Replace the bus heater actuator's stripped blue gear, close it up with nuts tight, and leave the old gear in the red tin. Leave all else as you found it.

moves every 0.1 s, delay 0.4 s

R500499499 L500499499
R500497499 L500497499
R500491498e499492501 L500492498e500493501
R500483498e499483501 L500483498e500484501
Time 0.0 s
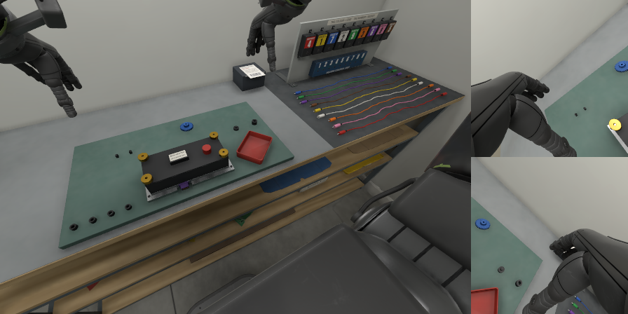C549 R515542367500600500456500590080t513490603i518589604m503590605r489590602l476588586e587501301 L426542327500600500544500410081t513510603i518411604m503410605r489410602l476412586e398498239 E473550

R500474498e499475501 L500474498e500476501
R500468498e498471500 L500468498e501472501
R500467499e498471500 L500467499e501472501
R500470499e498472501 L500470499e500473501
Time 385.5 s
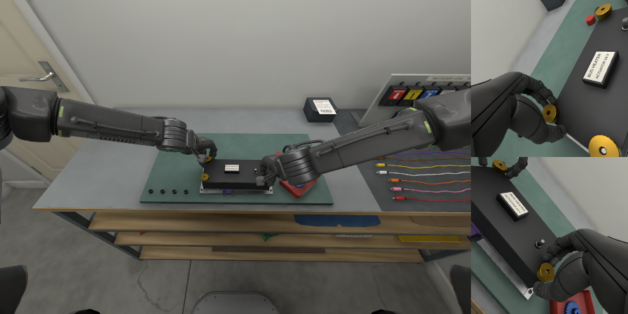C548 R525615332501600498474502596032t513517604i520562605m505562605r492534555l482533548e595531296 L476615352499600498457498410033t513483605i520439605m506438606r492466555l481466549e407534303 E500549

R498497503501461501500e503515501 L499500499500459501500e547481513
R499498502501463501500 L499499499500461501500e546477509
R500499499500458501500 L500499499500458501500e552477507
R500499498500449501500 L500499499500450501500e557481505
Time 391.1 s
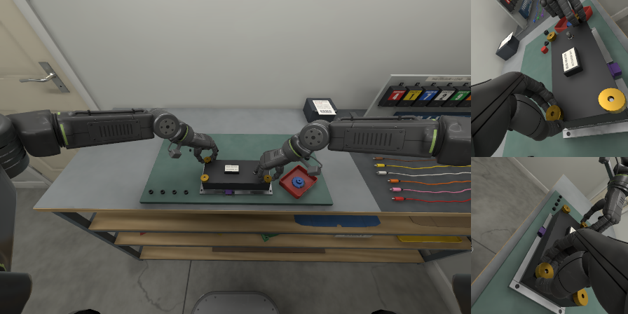C548 R525615333501600500403501525018t513524604i521555605m505555606r491536547l482535543e604540291 L475615354499600500407499462019t514476604i520444605m506445606r491464547l482465542e401546301 E500549

R500499500502552500500
R500499500502552500500e484517516
R500499500502552500500e476507522
R500499500501552499500e465495528
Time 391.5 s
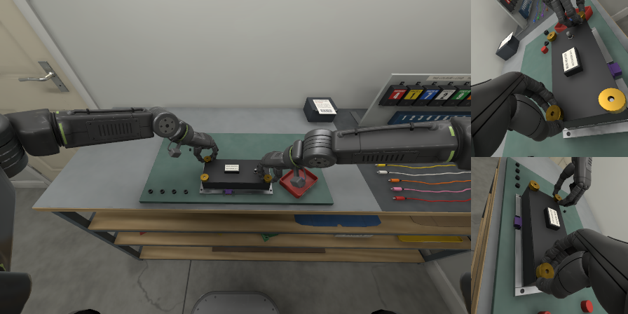C548 R525614332501600498425502566018t512524604i520555606m505556606r491536547l482535543e605540289 L475614353499600500407499463019t514476604i520445605m506445606r491464547l482465542e400546301 E500549

R500499500501552499500t505513496i498491497m500490496e455481531 Lt493487496
R500499500500551499500e446465530
R501499499501543499500e445460524
R501498499501533499500t506514496i498492498e456464515
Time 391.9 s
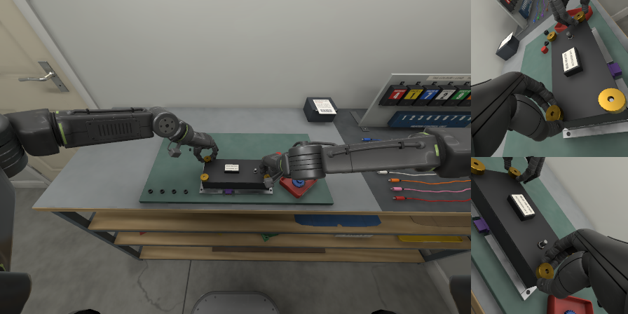C548 R525614332500600499474501597018t511524604i520554606m505556606r491536547l482535543e602546293 L475614353499600500407500463019t514476604i520445605m506445606r491464547l482465542e400546301 E500549

R501498499501524499500e465473509 Lt500487496
R502498499500520499500e472480506 Lt503488497i498509498
R502499498500518500500t509515496e475483504
R500499499500517500500e477487504
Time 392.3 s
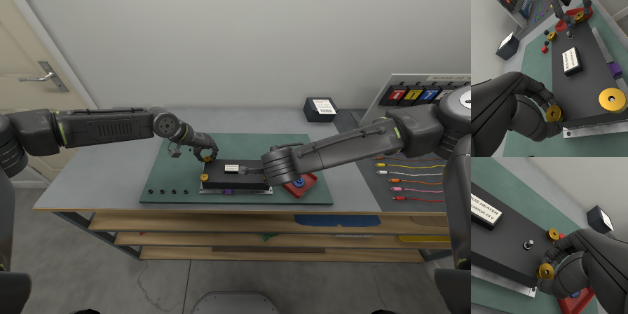C548 R525615332499600499535501594018t510523604i520553605m505555606r491536547l482535543e582535304 L476615353499600500407500463018t508475604i520445605m506445605r491464547l482465542e401546300 E500549

R499499499500517500500m500494498e478489503 Lt504487496
R499499499500517500500e479491503
R499499499500517500500e480491502 Lt505487496
R499499499500517500500e481493502
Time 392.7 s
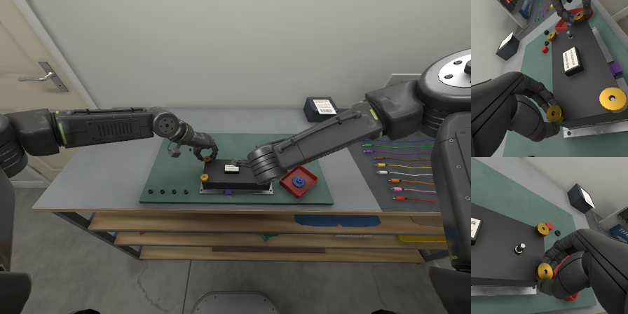C548 R525614332500600500554500584018t510523604i520554606m505553605r491536547l482535543e575529305 L475615353499600500407499463018t508475604i520445605m506446605r491464547l482465542e400546300 E500549

R500499499500517500500e482493501 Lt505487497
R500499499500517500500e482494501
R500499498500525500500e477494501 Lt506487497i498510497
R501499498500535500500e471493501
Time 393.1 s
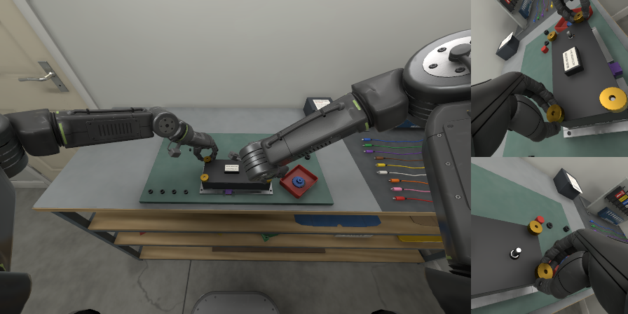C548 R525614332500600500569500572019t513523604i520554606m505554605r491536547l482535543e569526306 L475615353499600500407500463018t509475604i520444606m506446605r491464547l482465542e401546300 E500549

R501499498500537499500m499491496e471494501
R501499497500531499500e477498501
R501499497500523500500e484499500
R501499497499519500500t500514496e488500500 Lt507487496
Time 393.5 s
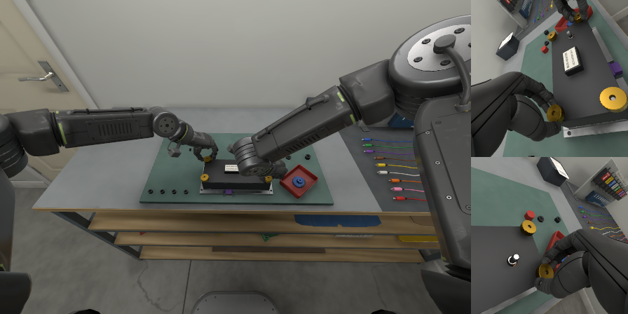C548 R525614333500600500583500556018t515524604i520553606m505555606r491536547l482535543e562523307 L476614353499600500407500463018t509475604i520444606m506446605r491464547l482465542e401546300 E500549

R501499497500517500500e489500500
R501499497500517500500e490502501
R500499497500513500500t499513496i499494498
hold
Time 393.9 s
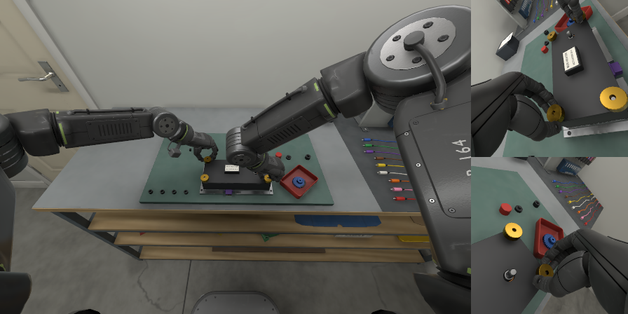C548 R525614332500600500598500521017t517524604i520553605m505555605r491536547l482535543e554521307 L476615353499600500407500463018t510476604i519444606m506446605r491464547l482465542e401546300 E500549

hold
hold
R500499498
Lt508486496
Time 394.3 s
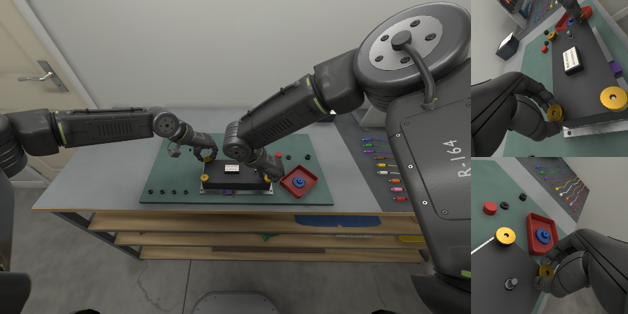C548 R525614333500600500600500501017t514524604i520552605m505556605r491536547l482535543e551521306 L476615353499600500407499463018t511476604i519444606m506446605r491464547l482465542e401546300 E500549

hold
hold
hold
R500499498
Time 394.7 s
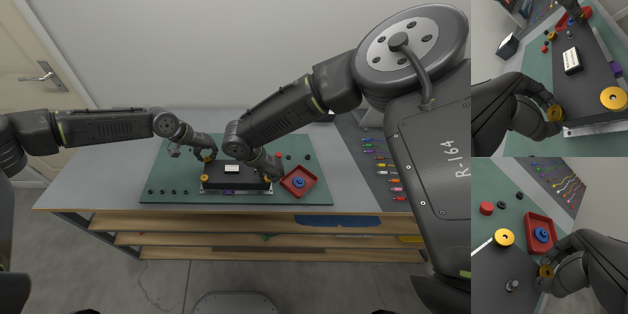C548 R525614333500600500600500500017t514524604i520552605m505556605r491536547l482535543e551521306 L475615353499600500407499463018t511476604i519444605m506446605r491464547l482465542e400546300 E500549

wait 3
Rt501508498i499497499m500494498 L500499497500498500500t505491498i499506498m500504498
Rt500501500i500499500m500499500 L500499498500494500500t501499500i500501500m500501500
Rt500499500i500501500m500501500 L500500498500480500500t500501500i500499500m500499500
R501498498t500499500i500502500m500501500 L500500498500465500500t500502500i500499500m500499500e502486500
R501491497500497500500t500498500i500502500m500502500e500493497 L500500498500453500500t500502500i500498500m500498500e499500499
R502483497500493500500t500498500i500502500m500502500e498482492 L500499500501446500500t500503500i499498500m500498500
R503477503500484500500t500493500i500508500m500506500r500499502l500499502e497473487 L500499502502440499500t501505500i499495500m500495500r500501502l500501502
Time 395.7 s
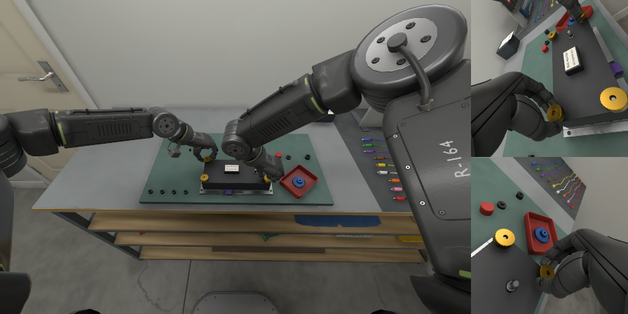C548 R525614333500600500600500500018t513523604i520552605m505556606r491536547l482535543e551521307 L475615353499600500408499461019t511476604i520444605m506445605r491464547l482465542e400545300 E500549

R506477511500475500500t500495500m500504500r500499503e503472486 L500499503503436499500m500495499r500501503
R511483523500466500500m500503499r501497504l501498505e516482491 L501498502503435499500i500497499m500496499r500502506l501502505e530508520
R516490532500462501500i499502500r500499505l500499502e527493496 L502498501502435500500t501501500i501500500m500499500r500500504l500501503e544492525
R520496539500460500500l501498503e540507501 L503498499501440501500i501501500r500500502l501502503e552478525
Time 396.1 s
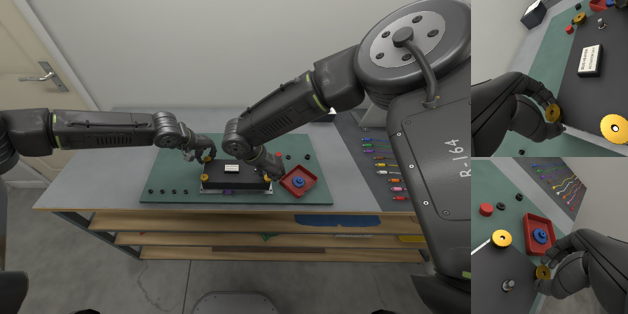C548 R525612333500600500600500503023t513521605i521555605m505559606r491536547l482535543e550519306 L475615353498600498435498424025t511479604i520441606m506442606r491464547l482465542e400544300 E500549

R521498542500459500500r500500502l501499502e548515502 L502498499501448501500t501498500r500500504l501501504e554471522
R521499543500458500500r500500502l501499502e551519501 L501498499501462502500t500495500i500505500m499505500e543474514
R521500543501458500500e555526499 L500498499501477501500i500505500
R519502542501459501500r500500502l500500501e557533497 L499498499500489501500t501500500i500506500m500505500e516490504
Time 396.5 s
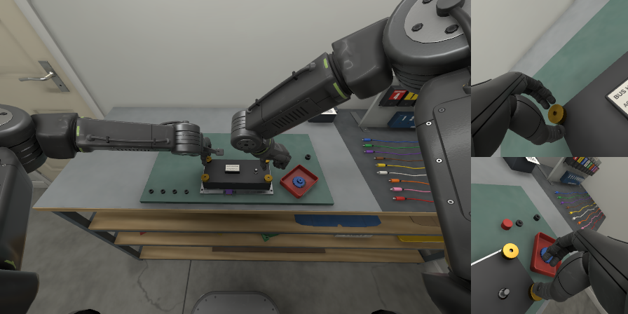C548 R528606339500600500593500536034t513516605i520563606m505563605r492533551l482533547e555512303 L475615354501600499503499400033t512483604i519437605m506437605r491466552l482467547e409546305 E500549

R518505540501459501500e556541495 Lt501501500i500506500m500505500
R516511534501459500500e552548494 Li500506500m500505500
R514519527502459500500l500501501e546551492 Li500506500m500505500
R511528518502460500500e537549492 Li500506500m500505500
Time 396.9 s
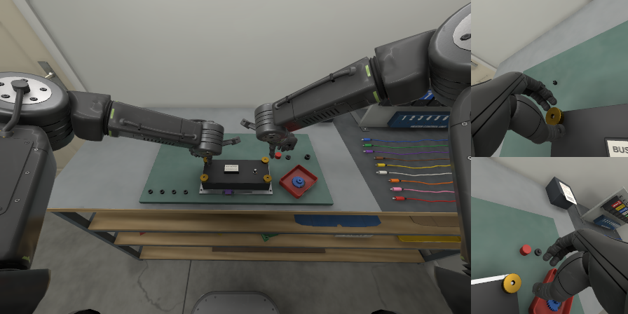C548 R534606354500600498566501575034t513516605i520563606m505563605r492534554l482532549e570517302 L475615354500600500550500413028t512481605i520441606m505441605r491466555l482468550e422538310 E500549

R508534510502462501500 Li500506500m500505500
R504533504501467501500 Lt500498500i500502500m500501500
R502528500501475501500 Lt501492498i499504498m500502498r500500499l500499499
R501518499501484501500 L500500498t501486497i498506497m500505497r500500498l500500498
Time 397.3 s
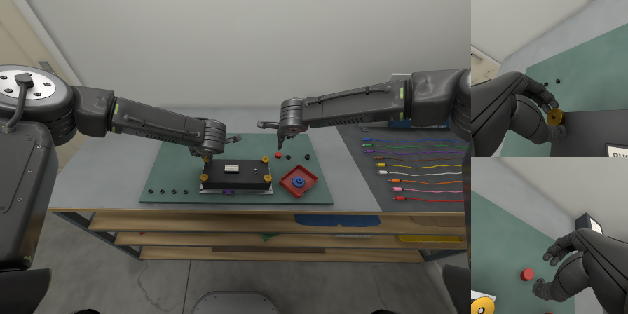C548 R540610367500600498518502598034t513516605i520563606m505563605r492534555l482533550e590534299 L475615354500600500553500415023t512483605i520448606m505448605r491466556l482468550e424536310 E500549

R500509498 Lt501482496i498509497m500507497
Lt501484496i498509497r500500498l501500498
Lm499507497r500500498l501500498
Lm499508497r500500498
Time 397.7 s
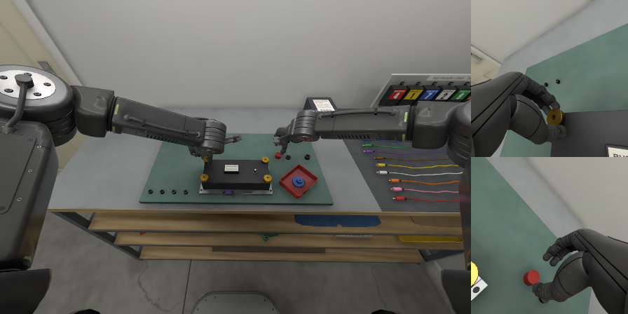C548 R542620368500600499482501598034t513516605i520563606m505563605r492534556l482533550e595542298 L475615354499600500553500415020t513482604i520450606m505449605r491466555l482467550e424536310 E500549

Lr500500498l500500498
L500499499500502500500
L499499499500508500500i499510497m500507497r500500498l500500498e498494498
L499499499500517500500
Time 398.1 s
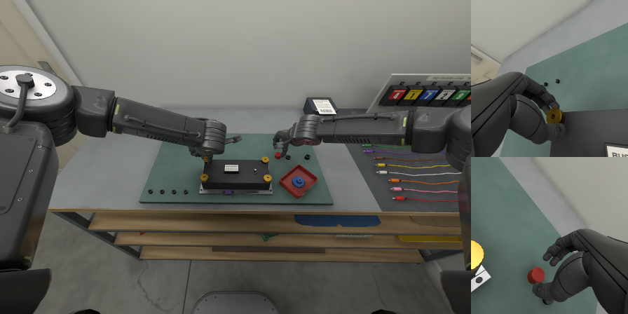C548 R542622368500600500478500597034t513516605i520563606m505563605r492534556l482533550e595543298 L475615354499600500553500415019t513481604i520450606m505450605r491466552l483467547e424536311 E500549

L499499499500527500500r500500498l500499498
L500500499500534500500e479494491
L500500499500538500500t498484496i498510496m500506497r500499498
L499499498500536500500e472501488
L498499498500529500500t494484496l500499499
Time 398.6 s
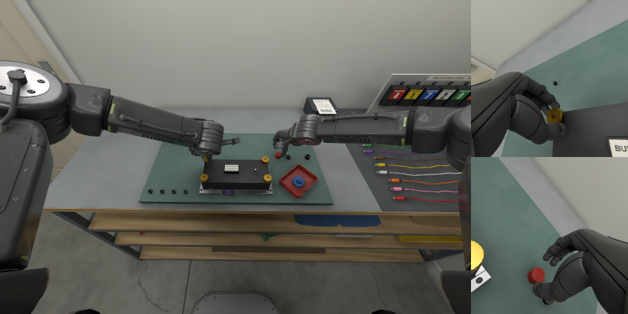C548 R542622368500600500478500597034t513516605i520563606m505563605r492534556l482533550e595543298 L475615354499600500542500409019t514481604i521450606m505450605r491466550l482467545e423535310 E500549

L499499498500521499500
L500499499500516499500e485508494
R500499499 L500499499500514500500t494485496m500504498r500499499
L500499499500496500500e504499502
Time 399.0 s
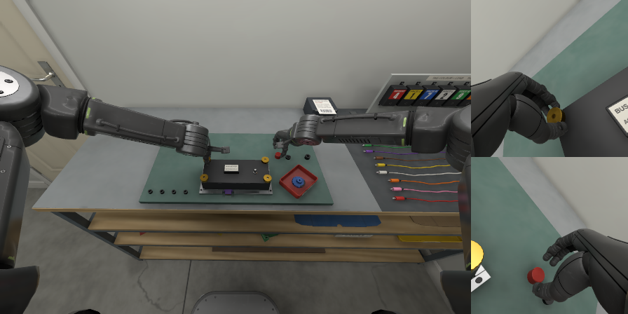C548 R542622368499600500478500597034t513516605i520563606m505563605r492534556l482533550e595543298 L475615354499600500503500400018t516481604i521450606m505451605r492465548l482466544e415533307 E500549

hold
Lt499486497i497513496m501503499l500499500
hold
Lt503486497
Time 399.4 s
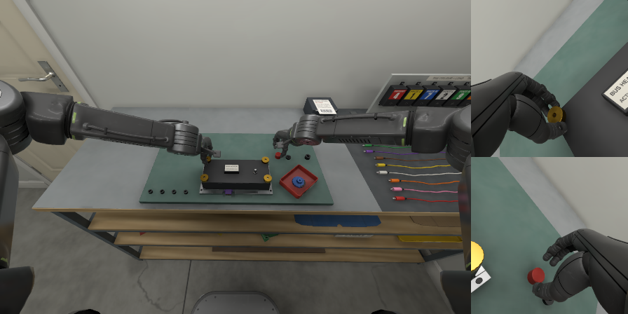C548 R542622369500600500478500597034t513516605i520563606m505563605r492534556l482533550e595543298 L475615354499600500485500401017t512480604i521448606m505452604r492464547l482465543e410535304 E500549

Lt501492498i499507497m500502499
Lt500499500i500501500m499500500l500501500
Lt499501500i500499500m499499500
Lt499501500i500498500m500498500
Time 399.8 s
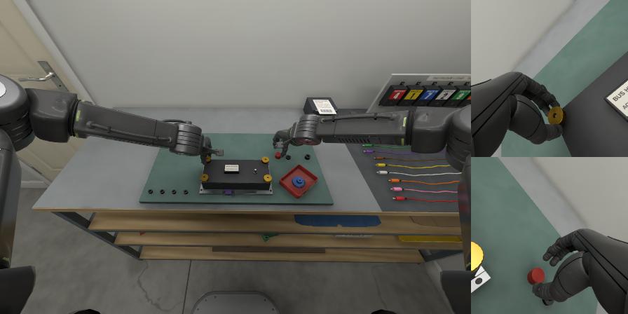C548 R542622369500600500478500597034t513516605i520563606m505563605r492534556l482533550e595543298 L475615354499600500492500400017t509480604i521449606m505451605r492464547l481465543e411534305 E500549

Lt500502499i500498499m500498499
Lt500503500i500498500m500497500
Lt501507500i499490499m500488500r500501502l501501502
Lt502504501r500503503l501501504
Lt503501500r500501505l501501504
Lt502497500r500501503
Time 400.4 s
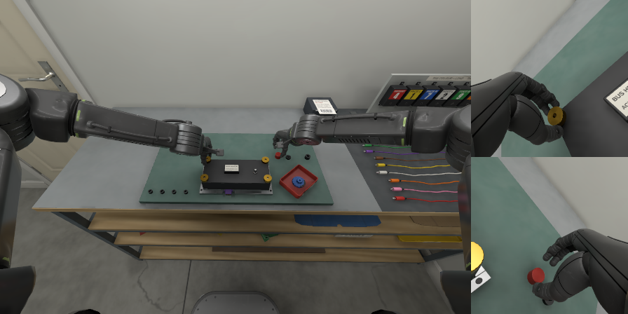C548 R542622369500600500478500597034t513516605i520563606m505563605r492534556l482533550e595543298 L475615354499600500492500400022t509482604i521447606m505449604r492464547l481466543e411534305 E500549

Lr500500502
Lt501498500r500500502l500500501
L500495498i500501500l500500501
L499485498500501500500r500500502l500500501
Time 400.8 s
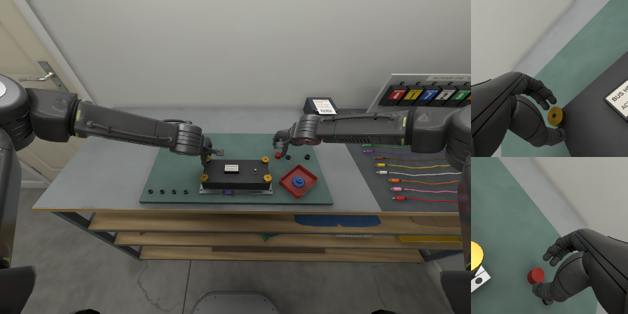C548 R542622369500600500478500597034t513516605i520563606m505563605r492534556l482533550e595543298 L475615354499600500492500400036t511486604i520437605m505438605r492466551l482467547e411534305 E500549

L496476497500502500500r500500502l500500501
L489472494500504500500l500500501
L478475487500505500500l500500501
L463483479500506500500r500500501e456501469
